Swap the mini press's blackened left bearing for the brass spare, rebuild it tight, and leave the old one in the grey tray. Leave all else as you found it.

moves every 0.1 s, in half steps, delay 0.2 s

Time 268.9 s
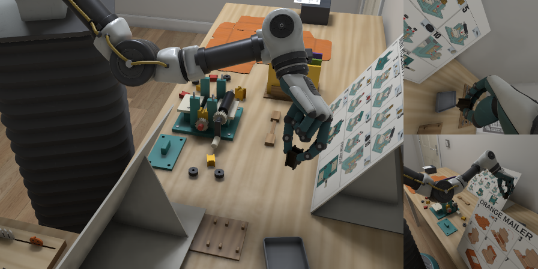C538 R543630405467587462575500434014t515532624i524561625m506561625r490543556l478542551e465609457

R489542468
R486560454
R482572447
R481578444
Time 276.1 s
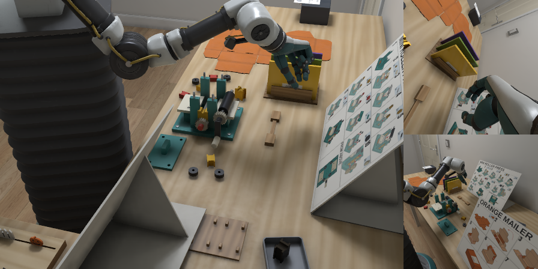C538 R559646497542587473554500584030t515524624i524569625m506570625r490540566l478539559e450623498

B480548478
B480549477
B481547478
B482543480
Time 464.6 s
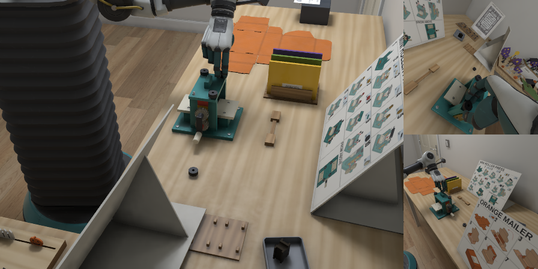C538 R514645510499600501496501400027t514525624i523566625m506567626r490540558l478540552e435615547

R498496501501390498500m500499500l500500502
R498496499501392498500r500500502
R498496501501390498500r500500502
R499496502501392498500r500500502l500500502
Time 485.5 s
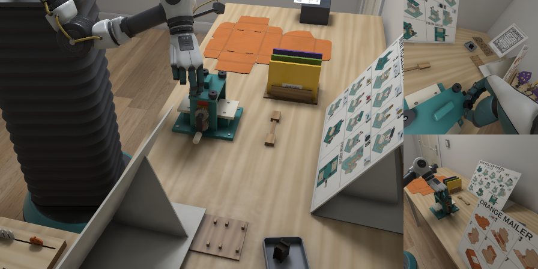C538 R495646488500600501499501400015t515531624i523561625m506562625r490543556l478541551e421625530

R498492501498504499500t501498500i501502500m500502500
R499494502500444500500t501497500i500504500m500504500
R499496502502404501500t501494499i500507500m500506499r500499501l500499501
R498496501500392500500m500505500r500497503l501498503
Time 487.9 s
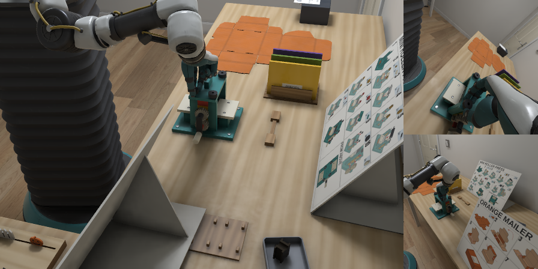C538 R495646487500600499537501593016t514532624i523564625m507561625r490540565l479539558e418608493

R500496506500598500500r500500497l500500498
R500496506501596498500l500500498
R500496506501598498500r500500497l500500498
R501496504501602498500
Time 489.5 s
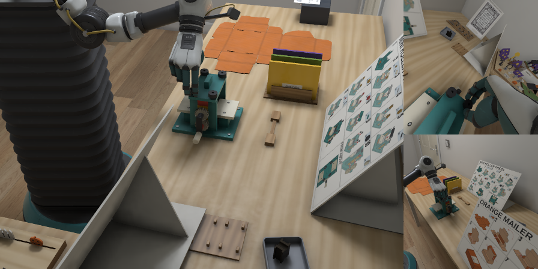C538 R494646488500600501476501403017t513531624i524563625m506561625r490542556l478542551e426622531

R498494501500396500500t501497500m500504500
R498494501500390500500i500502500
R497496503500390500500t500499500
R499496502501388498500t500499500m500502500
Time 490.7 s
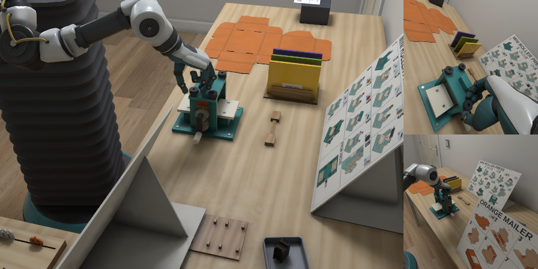C538 R495646488500600499590501543029t514525624i524569625m506569625r490540564l478540558e397614487

R500496500500402500500
R499496502502398501500t500503500i500496500m500496500
R499496504502398501500t500502501m501497501
R498498508501428502500t500502501i500501500m501503501
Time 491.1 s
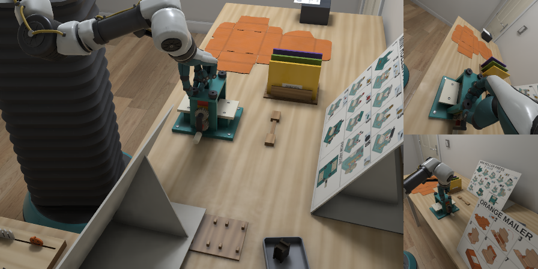C538 R495646487501600499539500592020t515529624i524565625m505562624r490540566l479539560e415609491

R496498505499468502500t500503500
R495498503t500506498i500497499m500497499r500500499l500500499
Rt501513496i499492499m499492498r500500497l500500497
Rt502518494i499490498m499490497l501500497
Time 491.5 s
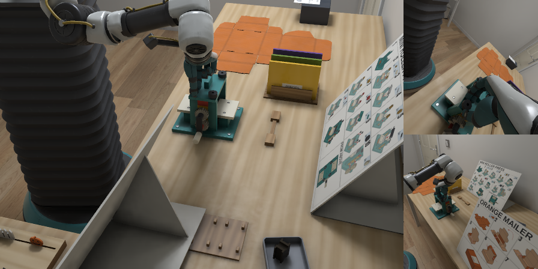C538 R495646488501600500507500600019t515530625i524565625m506563625r490540566l479539560e425605496

Rr500500497
R497498503500504500500t503518494i499491497m500492497r500500497l501501497
R498498501498540499500
R498498501498582499500m500493497r500500497l500500498
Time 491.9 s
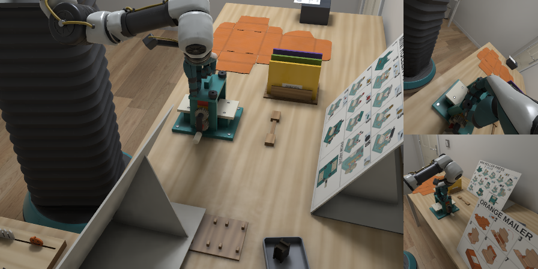C538 R495646488500600500508500600015t514531624i524562625m506559625r490540562l479539556e425605496

R496496501500600500500r500500497l500500498
R497498503502602501500
R497498503500598500500
R499496504501598498500r500501498l500501498
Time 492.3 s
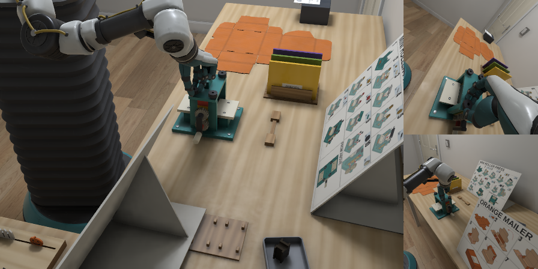C538 R495646487499600500568501574014t514532624i524562625m506559625r490540559l479540553e405611488

R498496506499598498500
R498498506499598498500
R501498504500602500500i498491497r499501499l500501499
R501496504500606500500
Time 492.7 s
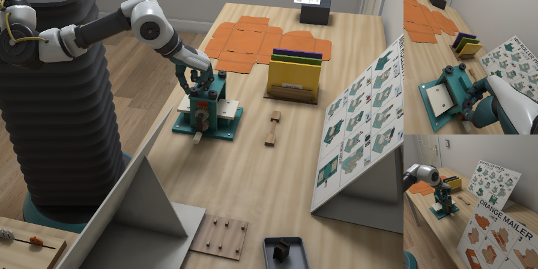C538 R494646487500600500599500511014t513532624i524562625m506559625r490541557l479541551e394619491

R501496504498608499500
R501496504498610499500t505518494r500502499
R501496504498612501500
R503496503498614501500
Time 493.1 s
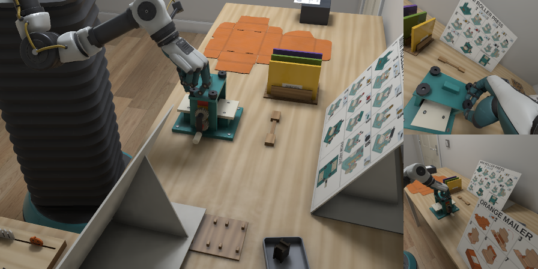C538 R494646487500600501584500445014t513532624i524562625m506559625r490541556l478542551e399628508

R503496503498614501500
R503496503498612501500
R503496503498602501500t504513496i498494498m500495498
R501492502498566499500t501504499i500498499m500499499
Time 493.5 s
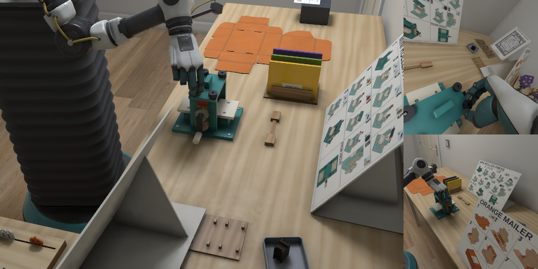C538 R494646488500600501505501400014t513531624i524562625m506559625r490543556l478542551e419626530

R501490502500516500500t500499500i500501500m500501500
R502492501500458500500t501497500i500503500m500503500
R502492501500412500500t501495500i500505500m500506500
R498494501500392500500t502494500i500506500m500508500r500499502l500499501
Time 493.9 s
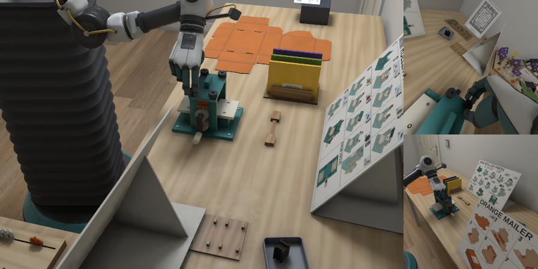C538 R495646488500600501490500400019t512529624i524563625m506562625r490543556l478542551e423624531

R498494501500390500500m500507500r500498506l501498505
R498496501501388498500t501498500m500503500r500498505l500498504
R498496501501388498500r500497505l501498504
R497496503501390498500r500498503l501498503
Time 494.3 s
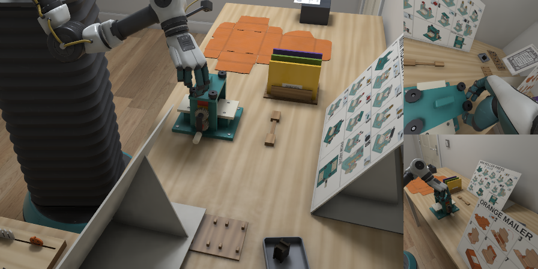C538 R495646488499600500566501425031t514524624i524569625m506570625r490541560l479540555e406629519

R499496504501392498500r500499503
R499496504502398501500l500500502
R499496502502398501500r500501502
R499496502502400499500
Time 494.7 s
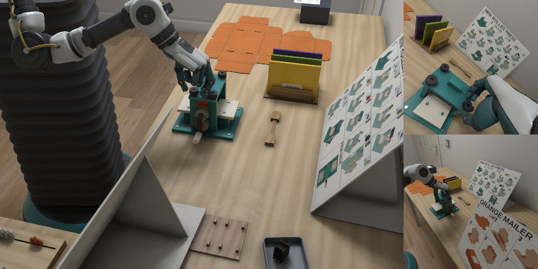C538 R495646488499600499600501496031t514524624i524569625m506570625r490539564l479538558e395622496

R500496500502404499500m500499500r500501502l500501502
R500496500502406501500t501504500i500497500m500495500
R500496500502402501500
R500496500502400501500i500497500m500495500
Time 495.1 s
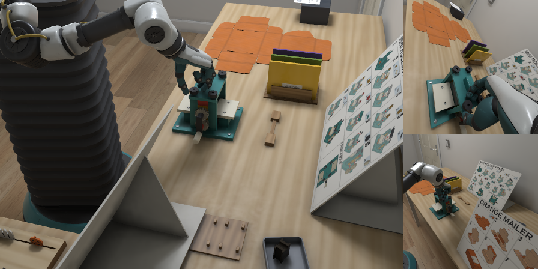C538 R494646488500600499577501564029t514525624i524569625m506568625r490540566l478539560e401612487

R499496502502396501500t500503500i500496500m501496500
R498496506502410501500m501502501
R498500508499446502500t500503500i500496500
R497500503498496501500t500503500i500496500
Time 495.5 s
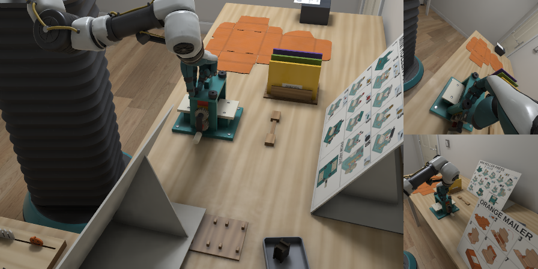C538 R495646488501600501516499599020t515529624i524564625m506563625r490540566l478539560e422606494

R496500501498552501500t500499500i500498500
R494498498500590500500t501506499i499499500m500496499r500500499l501500499
R494496500500602500500t502512496i498496498m499492497r500500497l501500497
R500496500501602498500t502519494i498493497m498489495
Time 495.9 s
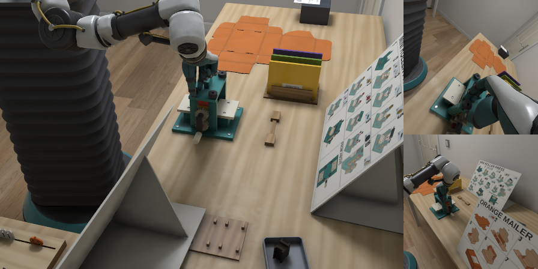C538 R495646488500600499533501594021t514528624i524562625m507565626r490540566l478539560e419607493

R503498503501600498500t501515495i499492497m499490496r500500497l501500497
R503496503500598500500t500513496r500500497l501500497
R504496501500596500500r500500497
R504496501498598499500t500515495r500500497l500500498
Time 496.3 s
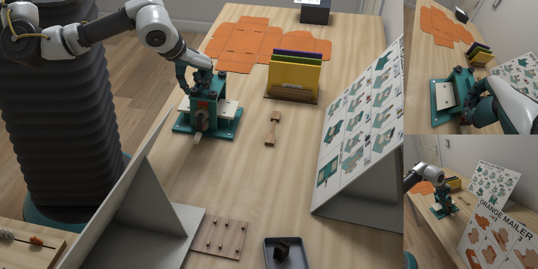C538 R494646488499600500592501538015t516532623i524561624m507563625r490540562l479539556e396614487

R502496501498602499500r500500497l500500498
R502496501498606499500l500500498
R502496501498608499500r500501497l500501498
R500496500498612501500
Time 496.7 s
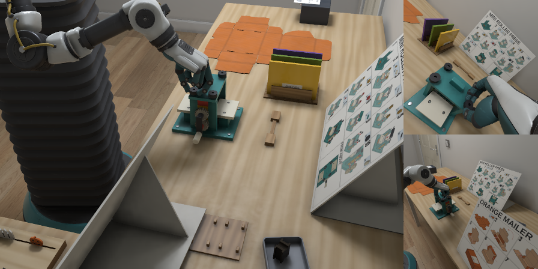C538 R494646488500600501594500465015t516531624i524561624m507563625r490540559l479539553e397626504

R500496500499612504500
R500496500499612504500
R498496499498612501500t499514496i499495499m499492497r499501499l500501499
R498496501498612501500t500516495
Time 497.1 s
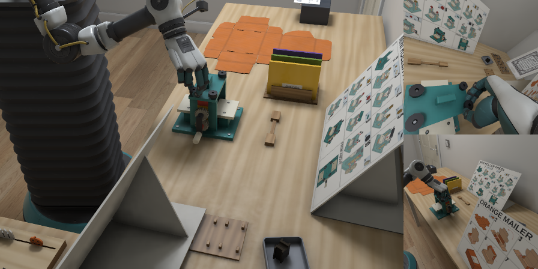C538 R495646488500600501546501411015t515531624i524560624m507563625r490541557l479540552e408630522

R498494501499590502500t500508497i499498499m500496498
R498490501499548502500t501500500i500500499m501500500r501499501l500499501
R495490503499492502500t501498500i500502500m500502500
R495492503500434500500t501496500i500505500m500504500
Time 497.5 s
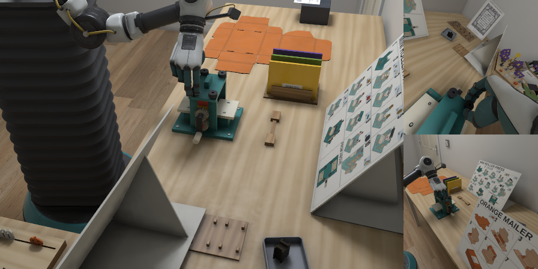C538 R495646488500600500476500403017t514530624i523560624m507563625r490541557l478541551e426622531

R497496503500400500500m500504500
R498496501500388500500i500503500
R499496502500386500500t500499500i500502500m500503499r500500502l501500502
R499498502500388500500t500499501i500503501m499502500r499500504l501498503
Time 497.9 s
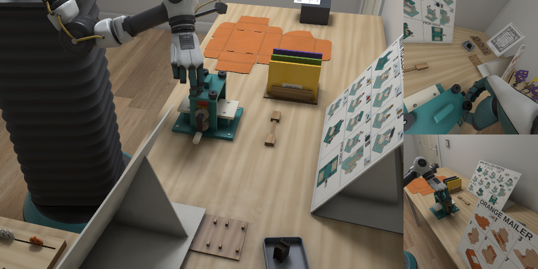C538 R495646488500600500537500407025t515526624i523565624m507567626r491541557l478540552e413628526

R499498504501388498500t500498501r499499504l500499505
R499496504501388498500i500502501r499500505
R498496506502394499500i500501500r500500504l500500503
R498496506502396501500i500501500
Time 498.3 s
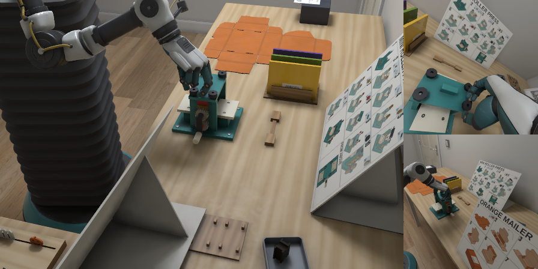C538 R495646487499600499593500464029t515525625i523568625m506570626r490540562l478539557e398626505

R499496504502398499500r500500502l501500502
R501496502502400499500
R501494502502402499500t500506500i500496500m500494500
R501494502502404501500
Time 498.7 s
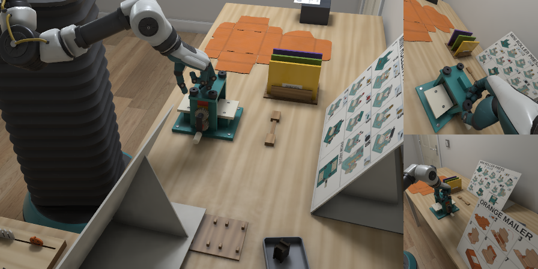C538 R494646488499600499592501539030t515524625i523569625m506570626r490540566l479539559e396615487

R499496502502400501500t500506500i500496500m500494500
R499496504502398501500t500505500i500496500m500494500
R499496504502398501500t500505500i500496500m500494500
R498498506502422501500t500503500i500499500m500501500
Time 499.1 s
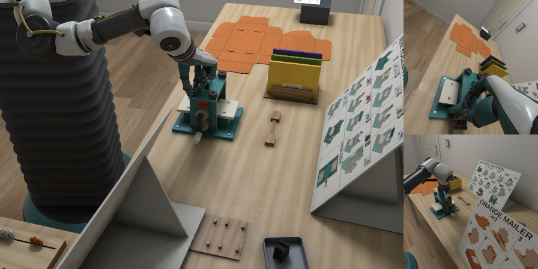C538 R495646487500600499542501591018t515531625i524566626m506562626r490540566l479539559e413609490

R496500505502460501500t500507498i500497499m500497498
Rt501515495i499495498m500495497r500500497l500500498
R497500503500498500500t501521492i499492497m500491496
Rt502520493r500500497l501500497
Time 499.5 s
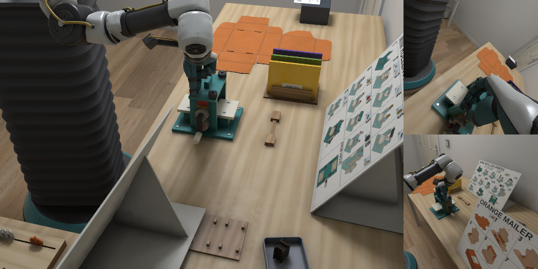C538 R495646488500600500506500600016t515531625i524564625m506561625r490540565l479539559e425605496

Rt502520493i499492498r500500497l501501497
hold
R497498503498534499500r500500497l500500498
R498500501498576499500r500500497l500500498
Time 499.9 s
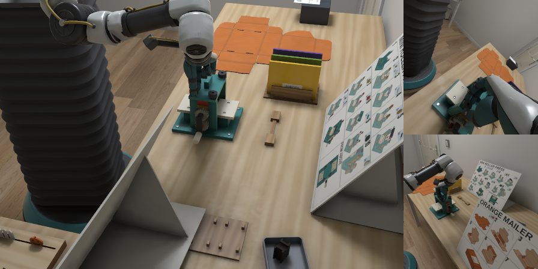C538 R495646488500600500506500600015t515532624i524563625m507560625r490540561l479540555e426605496

R495498503500600500500
R497498503500604500500r500501497l500501498
R499498504501600498500
R498498506501598498500
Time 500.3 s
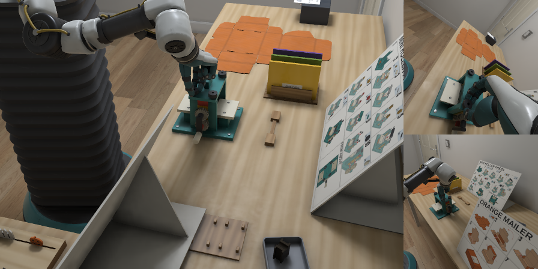C538 R495646487499600499557501582015t514533624i524563625m507561625r490540559l479540553e411610489

R500498506501598498500t504519493m499491496r500501499l500501499
R500498506501600498500
R500498506501602498500
R503498505499604498500t505519494r499501499l500501499
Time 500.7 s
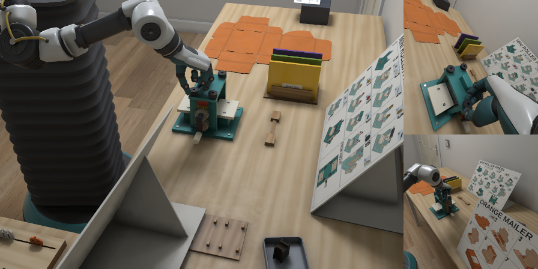C538 R494646487499600500597501523015t514532624i524563625m506560625r490541557l478541552e396615488

R503498505498606499500
R503498505498610499500
R503498503498612499500
R503498503498612499500
